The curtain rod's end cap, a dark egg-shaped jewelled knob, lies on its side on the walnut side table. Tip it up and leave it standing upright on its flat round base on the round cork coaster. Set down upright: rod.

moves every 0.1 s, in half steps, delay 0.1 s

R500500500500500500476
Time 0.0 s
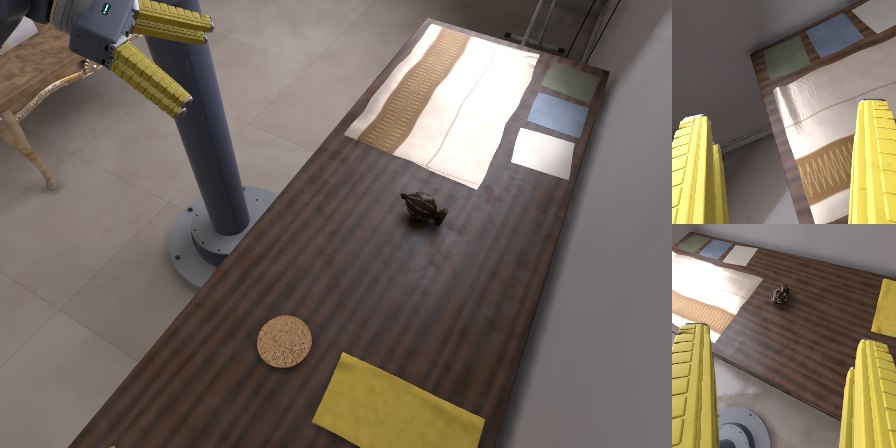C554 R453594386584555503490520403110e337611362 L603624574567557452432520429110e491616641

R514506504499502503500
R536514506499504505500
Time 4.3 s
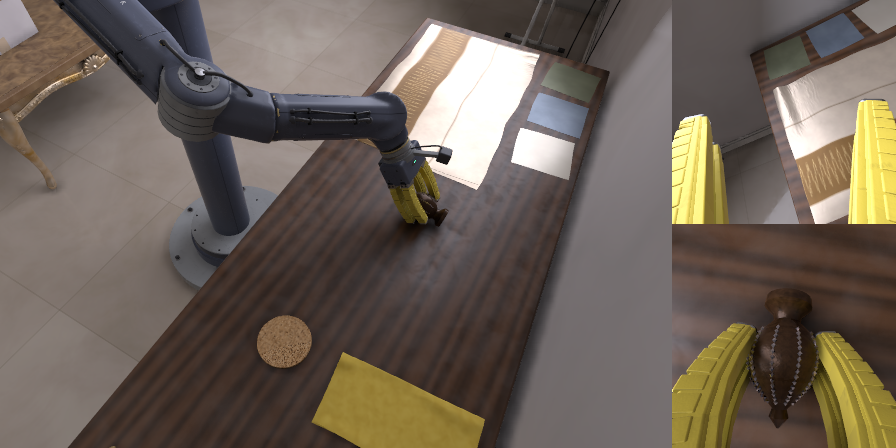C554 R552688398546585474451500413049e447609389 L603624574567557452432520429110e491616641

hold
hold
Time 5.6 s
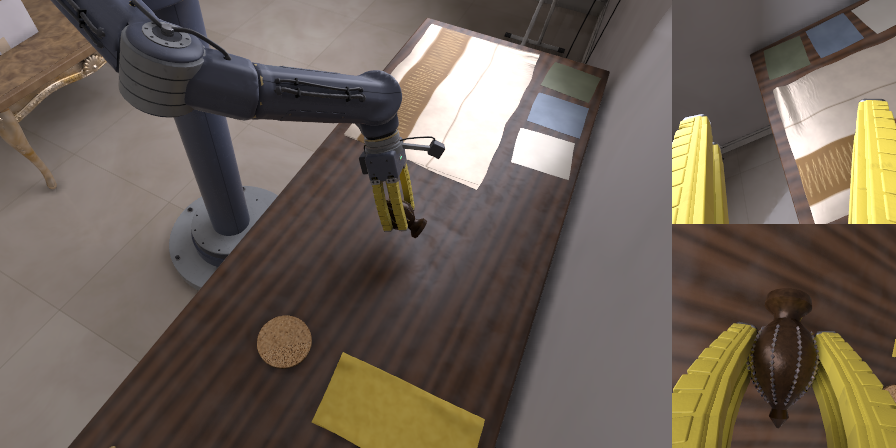C554 R533672378525587457469465411048e444588378 L603624574567557452432520429110e491616641

R426486423483488531500
R425490421485490530500
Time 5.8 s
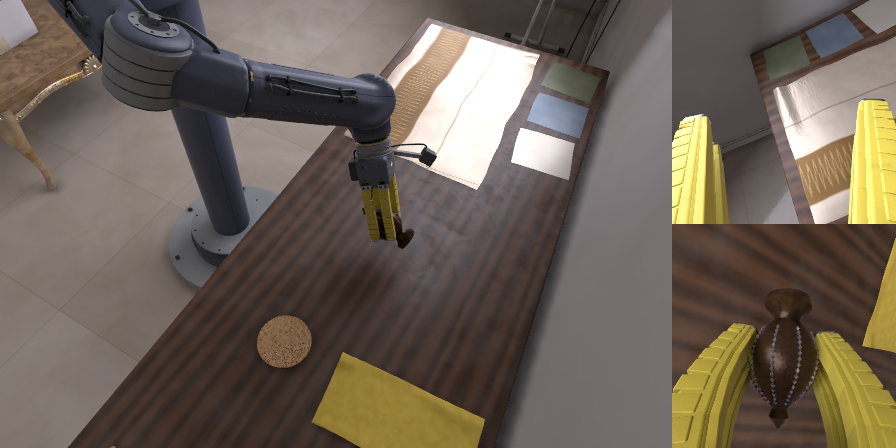C554 R526670370519586452477457413048e441583375 L603624574567557452432520429110e491616641

R425494421485490530500
R425496421485490530500
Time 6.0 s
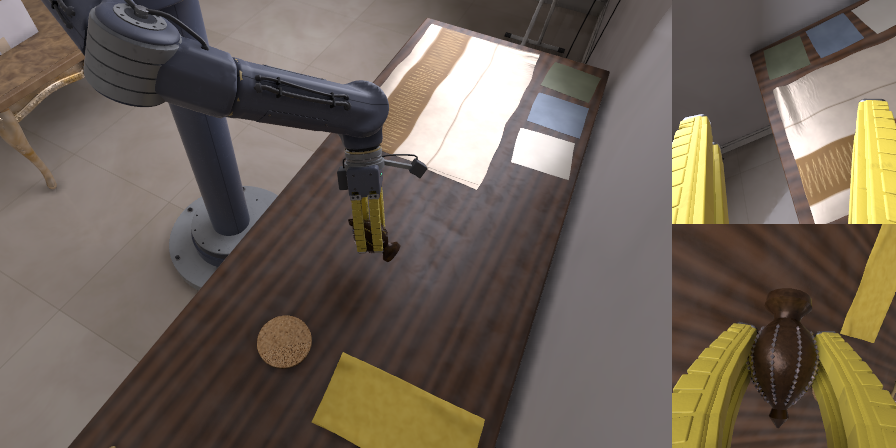C554 R518669362512585449485450414048e439579372 L603624574567557452432520429110e491616641

R426500423488490530500
R425504424488492530500
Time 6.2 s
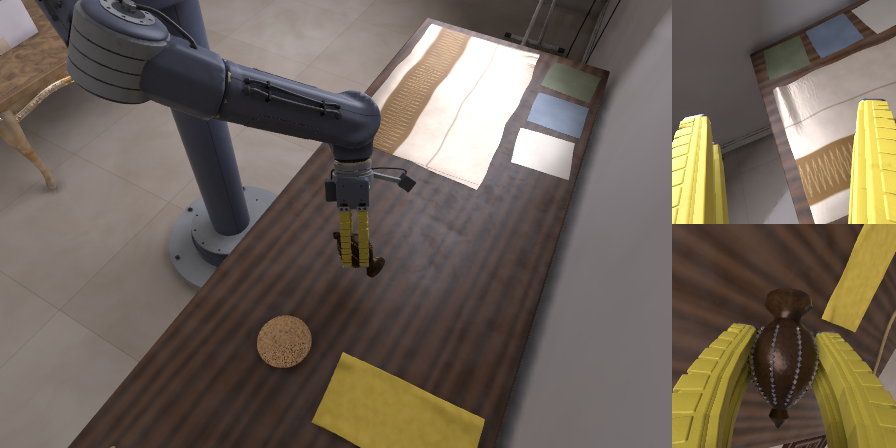C554 R511669354505583445494445417048e436576370 L603624574567557452432520429110e491616641

R426506423488492530500
R429510426489490532500
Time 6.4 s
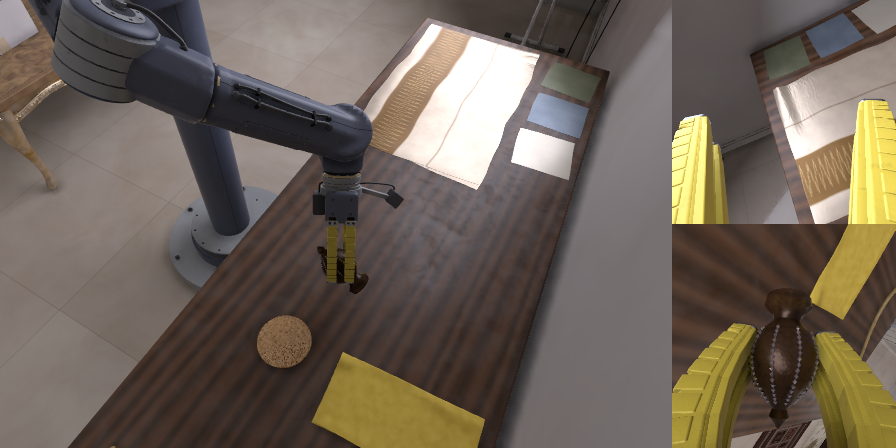C554 R503669346498581441503441419048e434575368 L603624574567557452432520429110e491616641

R429514426492490533500
R430518428492492533500
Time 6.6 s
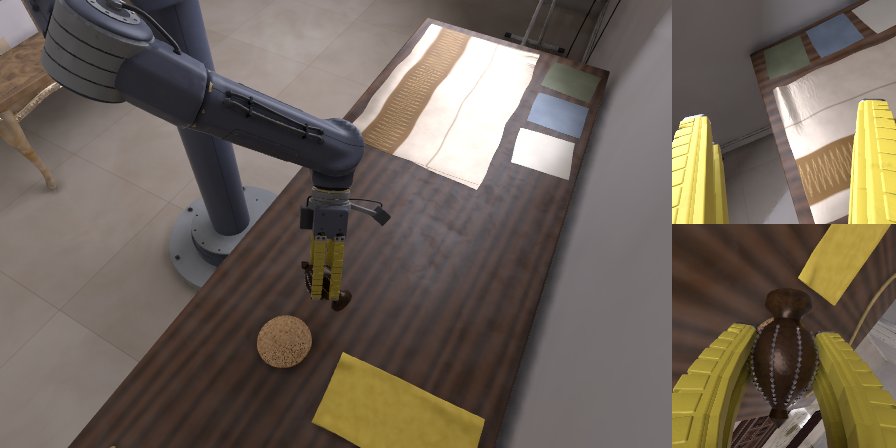C554 R496671338491578438513439421048e432574367 L603624574567557452432520429110e491616641

R432520428493492535500
R438524434493492535500
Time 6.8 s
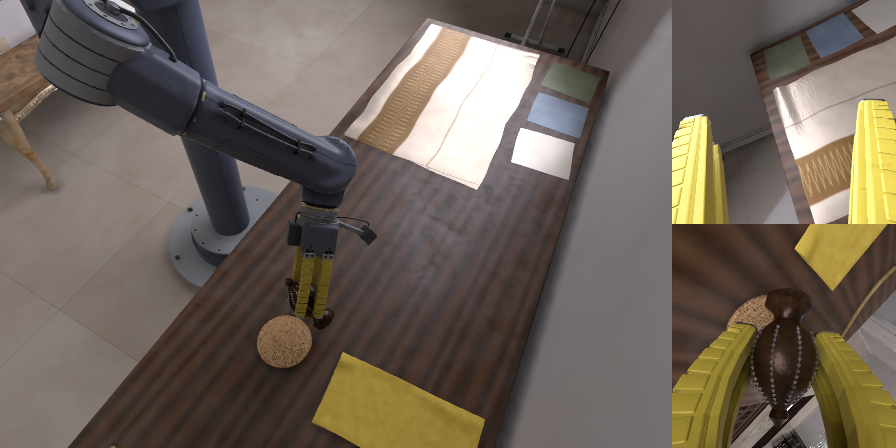C554 R489673331484575436522439424048e431574366 L603624574567557452432520429110e491616641

R451522448494492529500
R465518465496492525500
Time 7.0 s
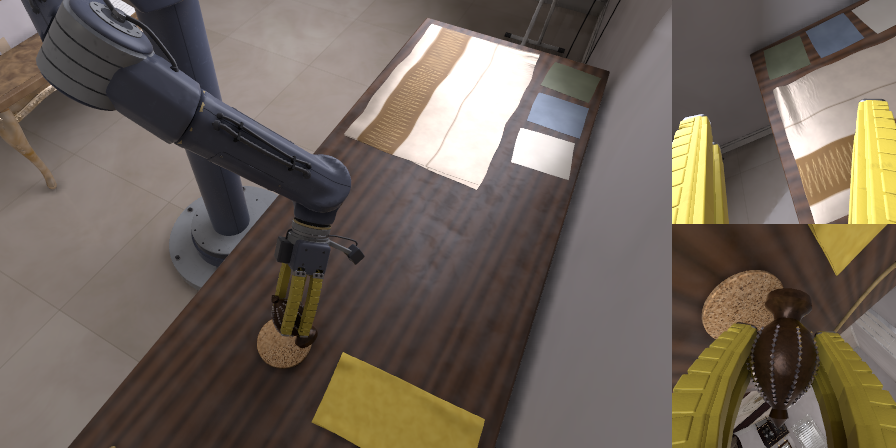C554 R482675324477571434531441426048e431576366 L603624574567557452433520429110e491616641

R483508482505478532500e504516502
R495502496514460543500
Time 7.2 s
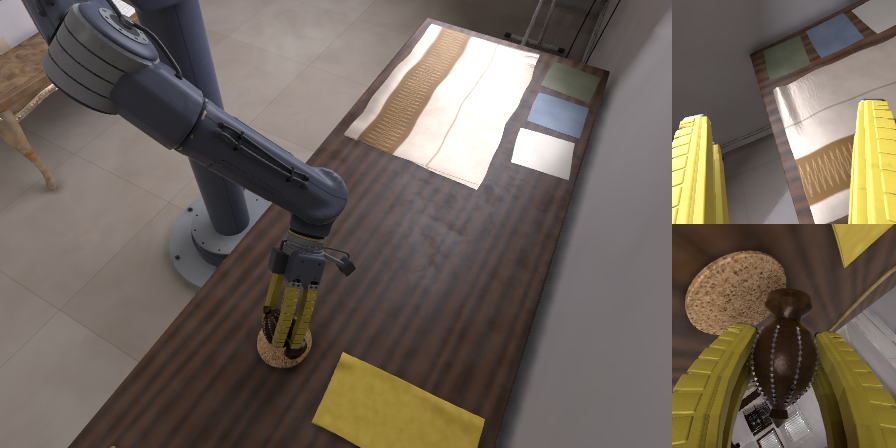C554 R479677321473569432539444427048e432578367 L603624574567557452433520429110e491616641

R498498501523442558500
R501498502528432567500
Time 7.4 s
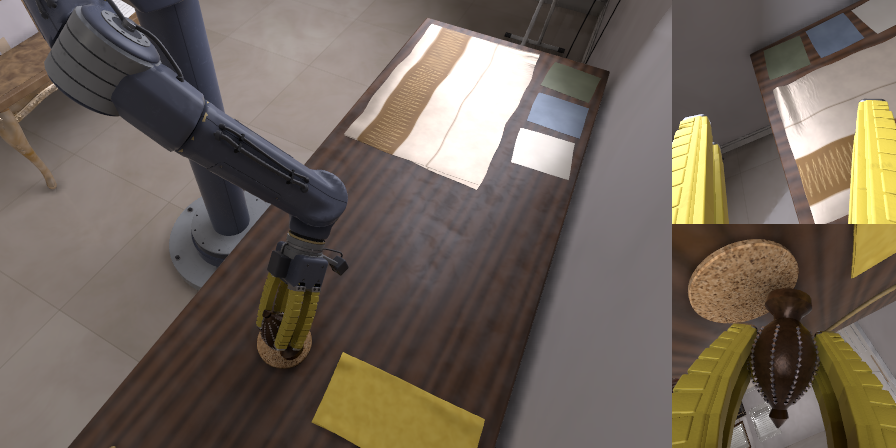C554 R479677321473568432559456433048e432578367 L603624574567557452432520429110e491616641

R501498502526436564500e504496502
R500500500522448552500e489514493
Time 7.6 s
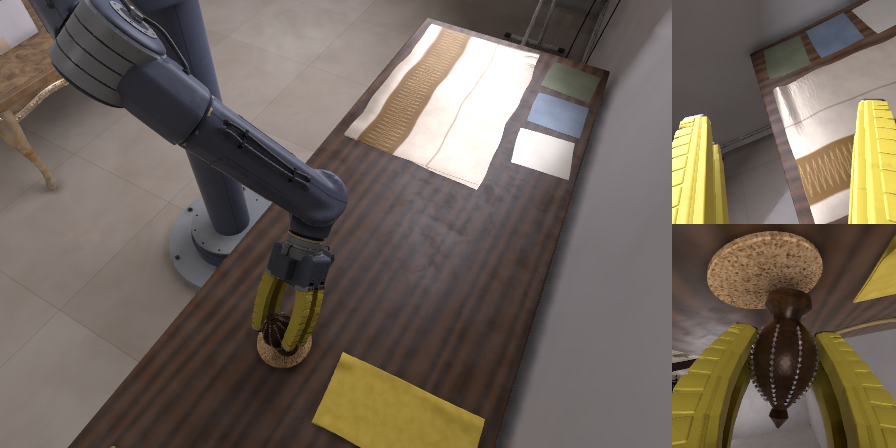C554 R479677321473568432583480447048e434576368 L603624574567557452433520429110e491616641

R497502499511470531500e487516494
R500500500504488511500
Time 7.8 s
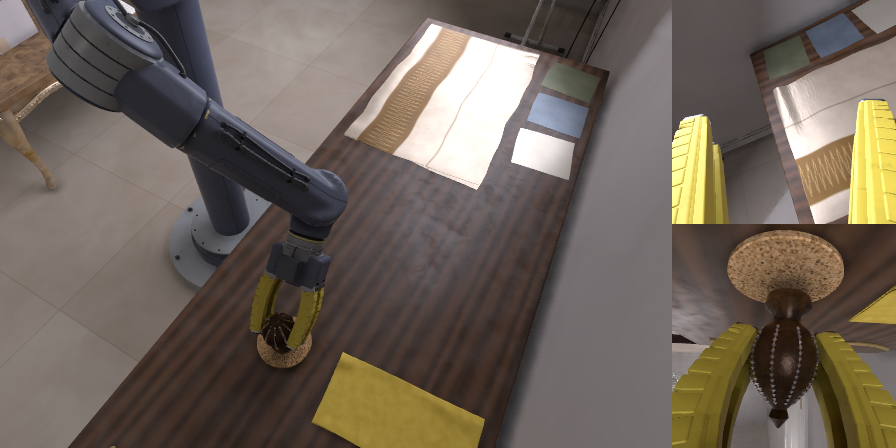C554 R479677321473568432592498461048e433577368 L603624574567557452432520429110e491616641

hold
hold
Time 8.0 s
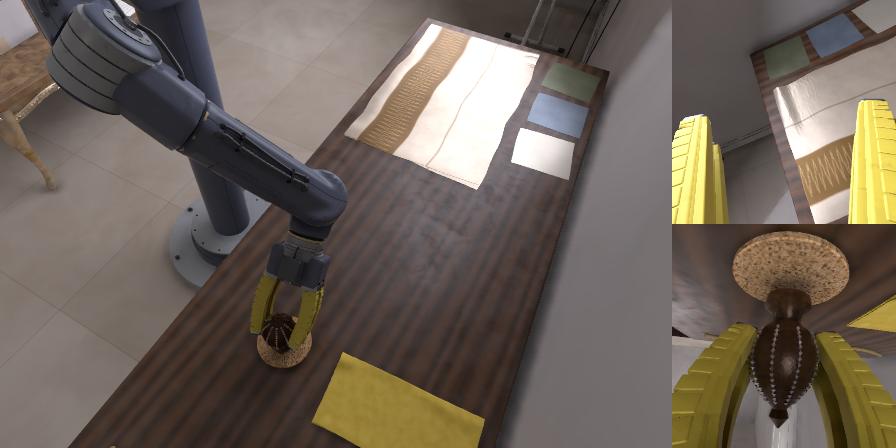C554 R479677321473568432593500463048e432578367 L603624574567557452432520429110e491616641

R500500500
R501504502
R502508503
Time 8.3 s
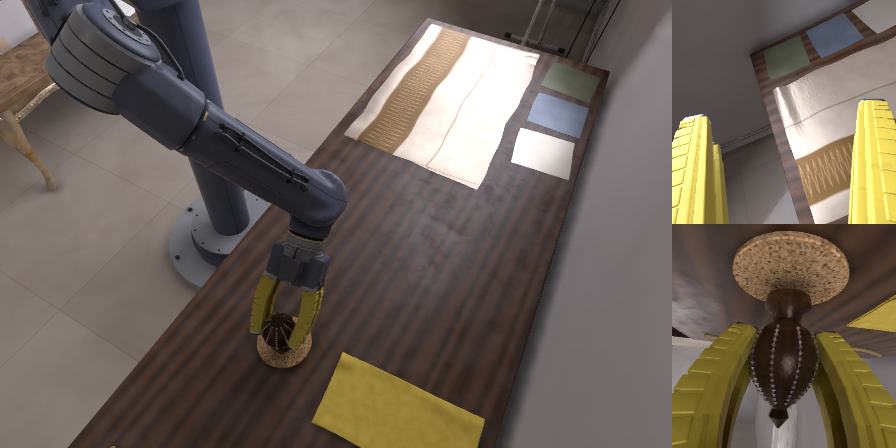C554 R479677321473568432593500463048e432578367 L603624574567557452432520429110e491616641

R503510505
R501510506
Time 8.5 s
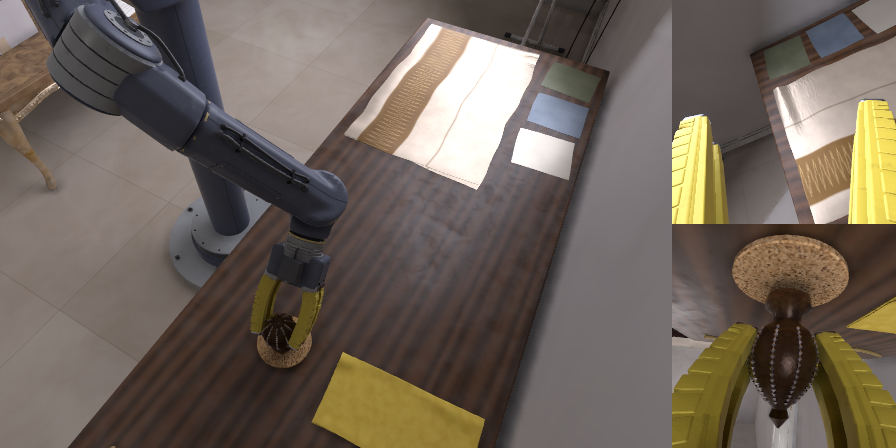C554 R479678321473568432593500463048e432579367 L603624574567557452432520429110e491616641

R500512504
R500512500
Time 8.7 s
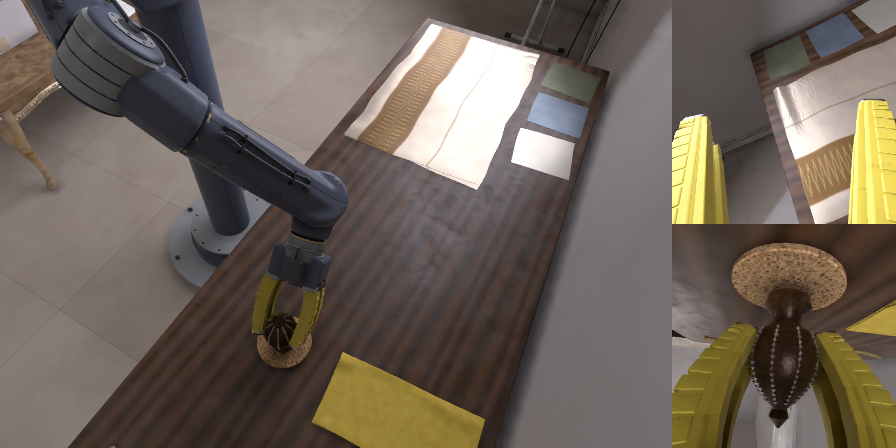C554 R479679322473568432593500463048e433580368 L603624574567557452433520429110e491616641

R500510500
R500508500
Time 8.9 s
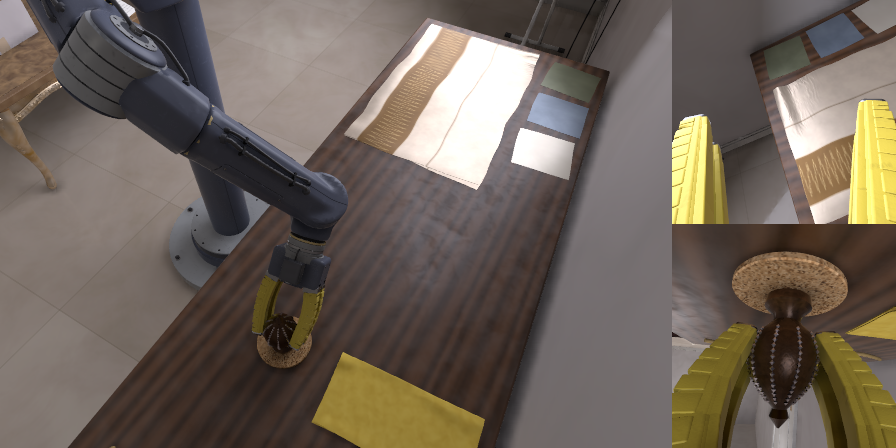C554 R479680322473568432593500463048e433581368 L603624574567557452432520429110e491616641

R500500500
hold
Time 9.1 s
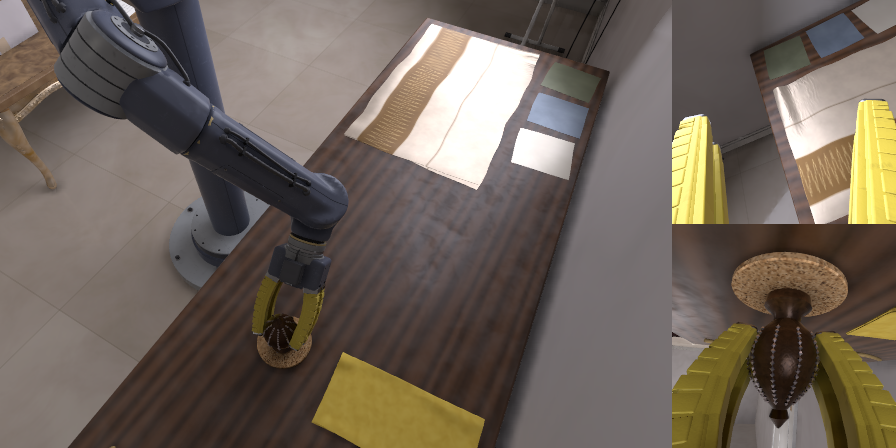C554 R479680322473568432593500463048e433581368 L603624574567557452432520429110e491616641

hold
hold
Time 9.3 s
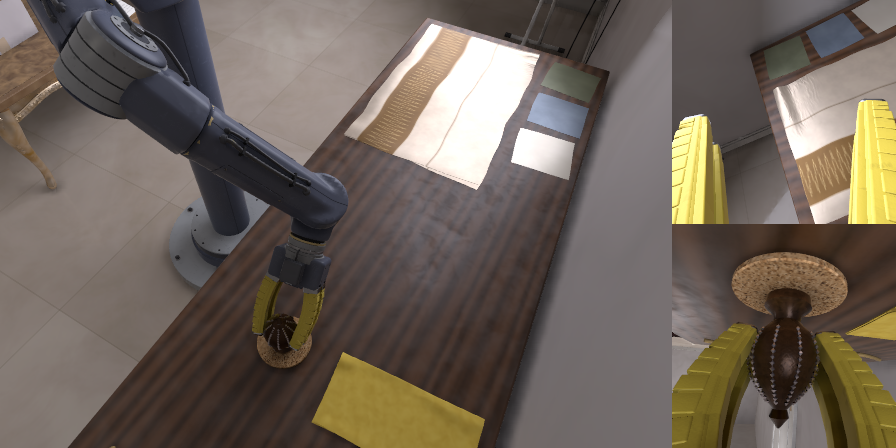C554 R479680322473568432593500463048e433581368 L603624574567557452432520429110e491616641

hold
hold
R500500500500500500538
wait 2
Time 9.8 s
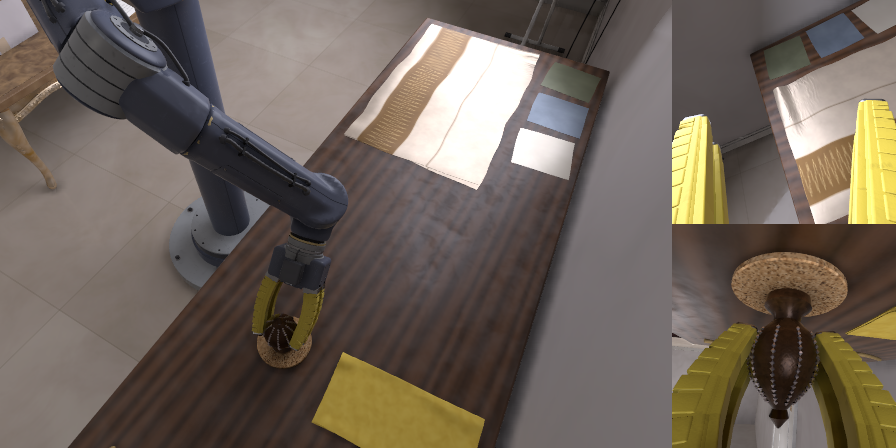C554 R479680322473568432593500463048e433581368 L603624574567557452433520429110e491616641

hold
hold
